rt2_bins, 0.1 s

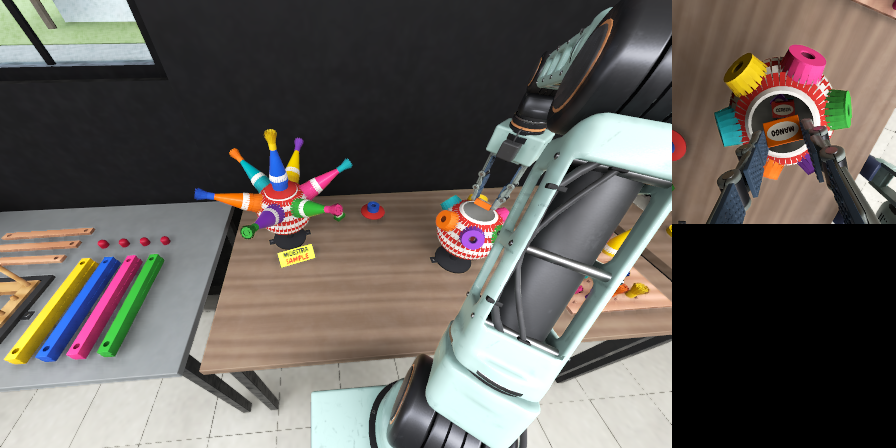R 472 -300 253, 1 -1 -100, -81 -59 0, 40. Base. Camera 0 129 661, 70 -5 -71, -7 -100 0

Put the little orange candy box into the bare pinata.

0 128 128 118 128 128 128 185 128 128 128
